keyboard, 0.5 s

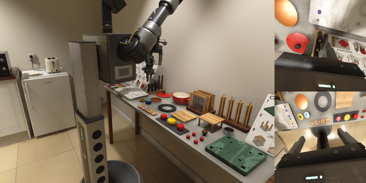R 123 205 1212, 0 100 0, 61 0 -80, 110. L 115 447 1580, 0 100 1, -53 -1 85, 40. Base. Camera 587, 0 33 94, 100 0 0

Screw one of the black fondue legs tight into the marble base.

L> a1 f19 s1 k1
